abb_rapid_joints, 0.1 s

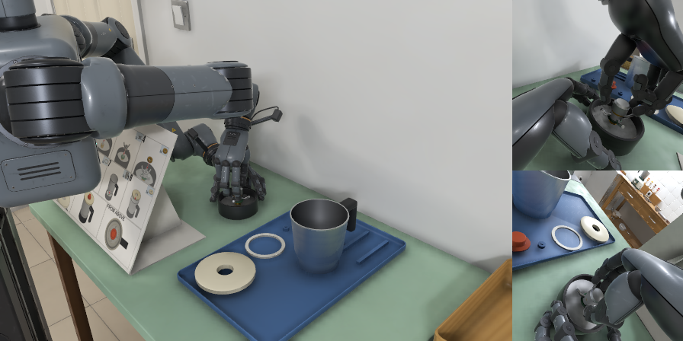R joints 86 -3 -89 62 107 -105 -148, 427 114 66, 0 -1 -100, -64 -77 0, 37, tips 17 20 123, 26 73 125, 6 74 124, -13 40 67. L joints 47 76 -103 106 37 31 78, 432 148 22, -27 -79 -55, -92 38 -9, 96, tips 17 13 122, 29 -106 123, 6 -107 125, -13 -40 67. Torso joints 673. Base. Camera 140 -845 618, 29 84 -45, 94 -35 -4
T_ROB_R: MoveAbsJ [85.8,-3.4,-89.1,62.0,107.0,-105.2,-148.1], vmax, fine, tool0;
T_ROB_R: g_MoveTo 37.3;
T_ROB_R: Set_thumb [16.7,19.6,123.4];
T_ROB_R: Set_index [25.9,73.4,124.7];
T_ROB_R: Set_middle [5.6,73.5,124.3];
T_ROB_R: Set_ring [-13.1,40.5,66.8];
T_ROB_L: MoveAbsJ [47.4,76.2,-103.5,106.2,37.5,31.1,77.6], vmax, fine, tool0;
T_ROB_L: g_MoveTo 96.0;
T_ROB_L: Set_thumb [16.8,12.7,121.6];
T_ROB_L: Set_index [29.1,-106.0,123.1];
T_ROB_L: Set_middle [5.6,-106.9,124.6];
T_ROB_L: Set_ring [-13.1,-40.3,66.7];
Set_torso [673.1];
Set_base [0.0,0.0,0.0];

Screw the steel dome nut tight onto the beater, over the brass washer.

T_ROB_R: MoveAbsJ [85.5,-3.6,-89.3,61.6,106.7,-105.0,-148.2], vmax, fine, tool0;
T_ROB_R: g_MoveTo 37.4;
T_ROB_R: Set_thumb [16.6,19.2,123.4];
T_ROB_R: Set_index [26.0,73.3,124.8];
T_ROB_R: Set_ring [-13.3,40.8,66.3];
T_ROB_L: Set_thumb [17.0,12.1,122.4];
T_ROB_L: Set_index [29.1,-106.9,123.3];
T_ROB_L: Set_middle [5.6,-106.5,125.4];
T_ROB_L: Set_ring [-13.2,-40.2,65.9];
Set_base [0.1,0.0,0.0];
